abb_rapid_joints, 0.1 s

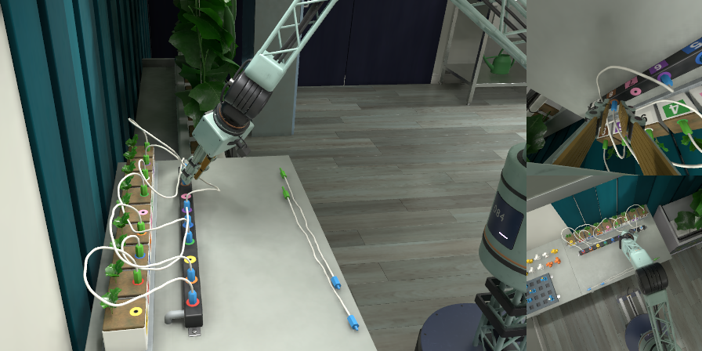R joints 3 50 97 -75 24 112, 979 -193 899, 38 -42 -82, 74 68 0, 24. Torso joints 133. Base. Camera 1007 1041 1583, -16 -86 -49, -99 16 4
MoveAbsJ [3.4,49.8,97.0,-75.3,24.4,112.1], vmax, fine, tool0;
g_MoveTo 24.1;
Set_torso [132.6];
Set_base [0.0,0.0,0.0];

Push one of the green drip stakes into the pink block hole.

MoveAbsJ [1.4,46.0,100.0,-73.9,27.2,102.2], vmax, fine, tool0;
Set_base [-0.1,0.0,0.0];
